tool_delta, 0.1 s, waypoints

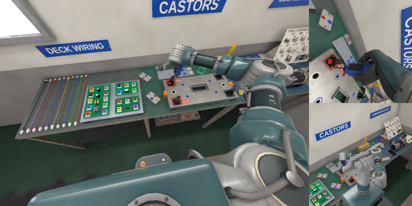R 151 485 558, 47 87 14, -33 2 94, 36, tips 15 22 124, 22 72 125, 6 72 126, -13 72 122, -27 88 110. Base. Head -10 60. Camera 717, 0 87 50, 100 0 0

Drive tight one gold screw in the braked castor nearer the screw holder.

R500500498501500501485t500541483i498476492m499486495r501491498l500500500 B500500500 E501500
